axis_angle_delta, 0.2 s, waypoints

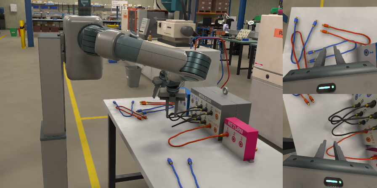R 499 -105 1000, 15 33 -93, 93 -38 1, 32. L 590 381 957, -9 44 -89, 98 20 0, 32. Base. Camera -99 -1466 1544, 29 92 -28, 96 -29 3

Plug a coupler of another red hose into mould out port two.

right position: -4.8 -1.6 -1.0; rotation: -0.20 0.12 0.97 15.1
left position: -1.6 4.4 -1.4; rotation: 0.05 0.02 1.00 22.3
base: 0.0 0.0 0.0
